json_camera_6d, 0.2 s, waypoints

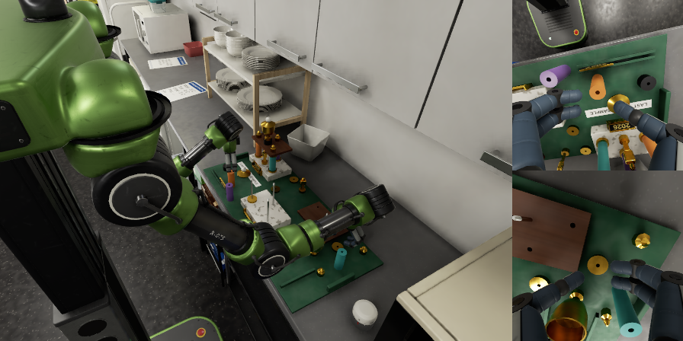R 278 224 1008, 3 76 65, 76 40 -50, 33, tips 0 -26 130, 12 24 131, -12 24 131. L -103 -18 1221, 0 78 62, -18 -61 77, 40, tips 0 29 130, 12 -28 131, -12 -28 131. Base. Camera 1856, -1 -78 -62
{"right": {"position": [0.278, 0.224, 1.008], "rotation": [0.644, -0.512, 0.568, 0.765, 0.401, -0.504], "gripper": 0.033, "thumb": [0.000, -0.026, 0.130], "index": [0.012, 0.024, 0.131], "middle": [-0.012, 0.024, 0.131]}, "left": {"position": [-0.103, -0.018, 1.221], "rotation": [-0.983, 0.118, -0.141, -0.184, -0.609, 0.771], "gripper": 0.040, "thumb": [0.000, 0.029, 0.130], "index": [0.012, -0.028, 0.131], "middle": [-0.012, -0.028, 0.131]}, "base": [0.000, 0.000, 0.000]}

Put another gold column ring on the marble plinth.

{"right": {"position": [0.275, 0.230, 1.005], "rotation": [0.664, -0.470, 0.581, 0.747, 0.424, -0.511], "gripper": 0.033, "thumb": [0.000, -0.026, 0.130], "index": [0.012, 0.024, 0.131], "middle": [-0.012, 0.024, 0.131]}, "left": {"position": [-0.103, -0.018, 1.221], "rotation": [-0.983, 0.118, -0.141, -0.184, -0.609, 0.772], "gripper": 0.040, "thumb": [0.000, 0.029, 0.130], "index": [0.012, -0.028, 0.131], "middle": [-0.012, -0.028, 0.131]}, "base": [0.000, 0.000, 0.000]}
